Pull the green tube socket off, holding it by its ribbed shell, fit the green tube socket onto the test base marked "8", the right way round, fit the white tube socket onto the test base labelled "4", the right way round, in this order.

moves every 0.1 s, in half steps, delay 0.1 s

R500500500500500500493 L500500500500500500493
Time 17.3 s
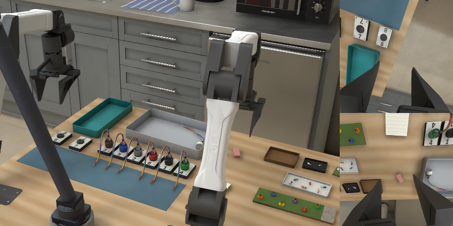C528 R548669535498600497406499533075 L409670583500600499405501533075

R511498496 L517496493503502501500
R526498490500500500492 L545492482507504501489
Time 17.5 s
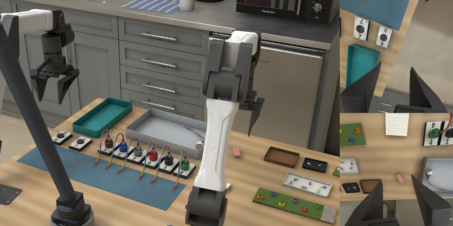C528 R548669535498600497406499533068 L409670583500600499406501533068

R543496483 L578484469514506503500
R550494475500500500492 L608478458521510504489
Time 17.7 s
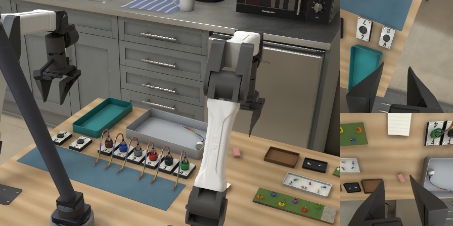C528 R551669534498600497406499533060 L414670582500600500406499534057

R555492471 L625472452525512503500
R555490471500500500493 L627470445525512503500
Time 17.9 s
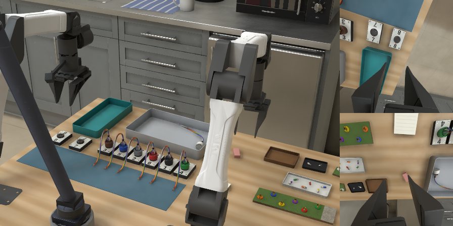C528 R556669532498600497406499533052 L425668578498600507407496537046

R554488474 L623472442526510500500
R551486477 L621472441528510495500
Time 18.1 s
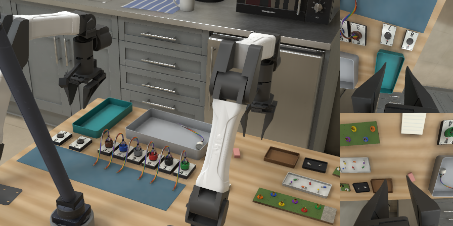C528 R561668529498600497406499533045 L436667572497599513409492541046

R542488485 L623478435527510491500
L623478431525510488497
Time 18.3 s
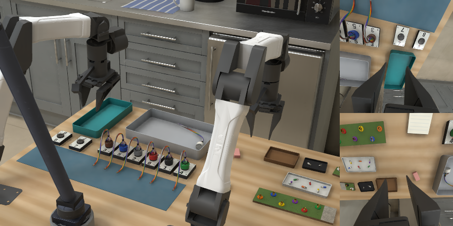C528 R565667527498600497406499533045 L447666566498598521410489543046

L628480427524510486500
R506502498 L627488425523510487500
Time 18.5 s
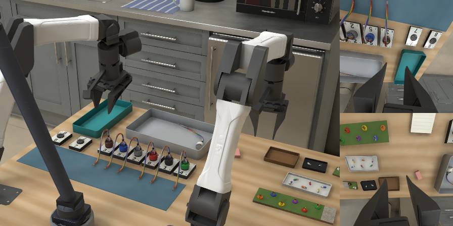C528 R566667527498600498406499533045 L458663559503596528411489545043

L623502420519510488500
L615510417518510486500
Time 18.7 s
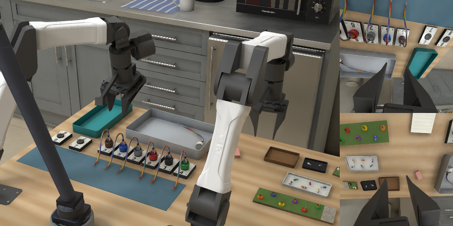C528 R566667527498600498406499533045 L470662552508594535412490547043

L610514410517510483500
L609514406513510480500
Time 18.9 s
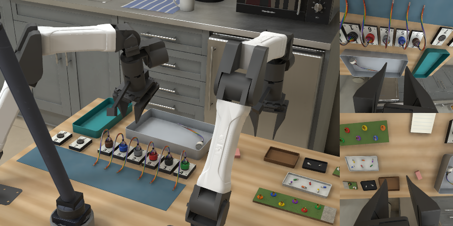C528 R566667527498600498406499533045 L480663544513591539414491549043

L609516402513510478500
L611520401512510476500
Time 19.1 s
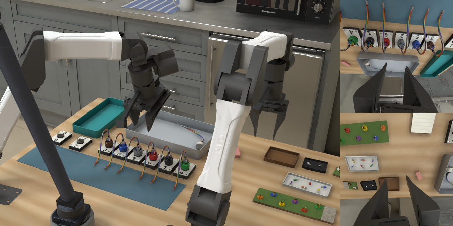C528 R566667527498600498406499533045 L489664535520589542415494552043

L601522408511508478500
L585520423508506482500
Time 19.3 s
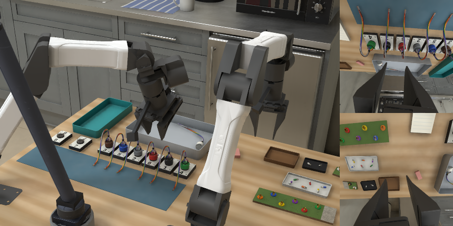C528 R566667527498600498406499533045 L498666527527585544416499555043

L559514448506504487500
L532508472
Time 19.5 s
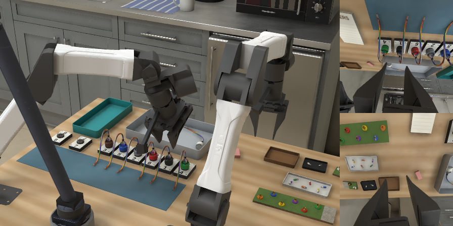C528 R566667527498600498406499533045 L505667520532583545417502556043

hold
hold
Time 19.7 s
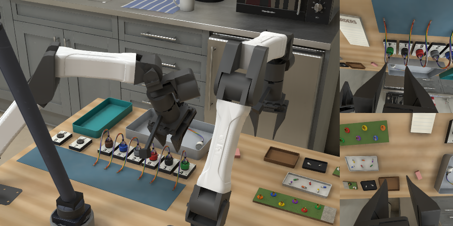C528 R566667527498600498406499533045 L506668518534582545418503557043

L513506499
L530506494502498495500
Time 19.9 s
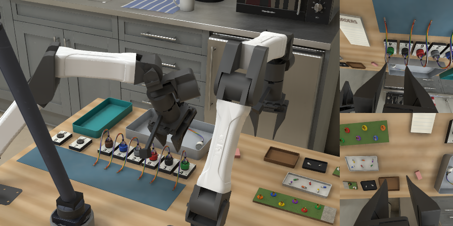C528 R566667527498600498406499533045 L507668518534582545418503557043

L545512493503496492500
L542532502504496494500
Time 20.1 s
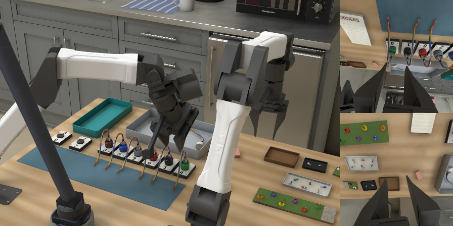C528 R566667527498600498406499533045 L509668517536581546418504557043

L530556516503496497496
L524566523
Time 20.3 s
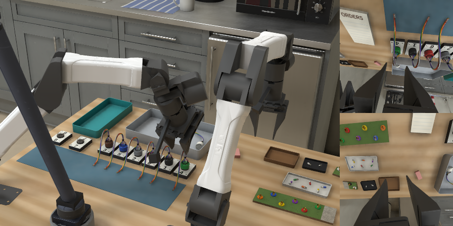C528 R566667527498600498406499533045 L513670518536580547417505556042

L518570527
L515570531
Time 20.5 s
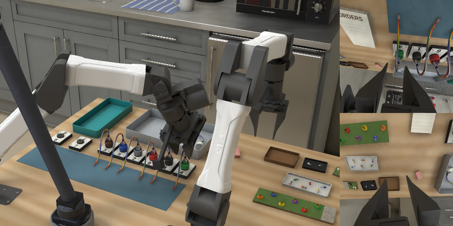C528 R566667527498600498406499533045 L515675519538579547417507555039

L512568530501500504497
L511562522500500504500
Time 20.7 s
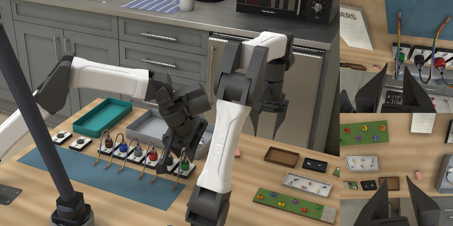C528 R566667527498600498406499533045 L517679522538579548417507555036

L506556515
L504542509
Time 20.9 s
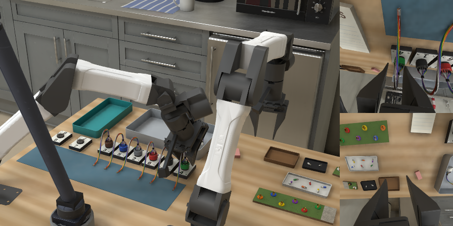C528 R566667527498600498406499533045 L518683523538579548417507555036

hold
hold
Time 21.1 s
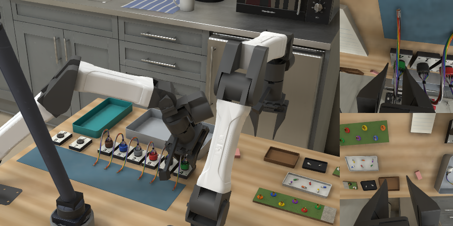C528 R566667527498600498406499533045 L519685524538579548417506555036

hold
L494522507500504506500
L489526511502506510464
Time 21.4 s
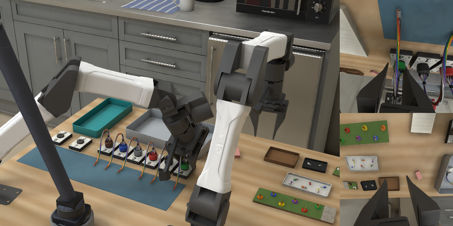C528 R566667527498600498406499533045 L519685524538579548417506555036

hold
hold
